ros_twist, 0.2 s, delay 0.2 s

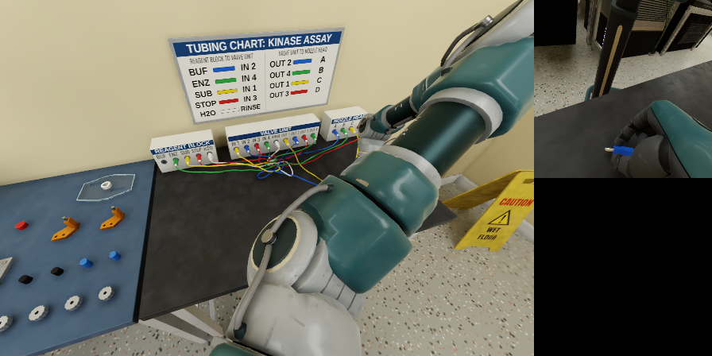R -99 -519 30, -28 4 -96, 33 94 -6, 0, tips 14 36 125, 19 58 126, 7 45 63, -10 43 55, -22 42 51. Base. Head -72 46. Camera 73 -82 516, 21 -66 -72, -95 -31 0

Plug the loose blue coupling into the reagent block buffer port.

twist: {linear: {x: -0.025, y: -0.007, z: 0.002}, angular: {x: -0.01, y: 0.03, z: 0.04}}
gripper: {position: 0.000}
thumb: {thumb_x: 0.000, thumb_y: 0.000, thumb_z: 0.000}
index: {index_x: 0.000, index_y: 0.000, index_z: 0.000}
middle: {middle_x: 0.000, middle_y: 0.000, middle_z: 0.000}
ring: {ring_x: 0.000, ring_y: 0.000, ring_z: 0.000}
little: {little_x: 0.000, little_y: 0.000, little_z: 0.000}
cmd_vel: {linear: {x: 0.000, y: 0.000}, angular: {z: 0.00}}
head: {pan: 0.00, tilt: 0.00}
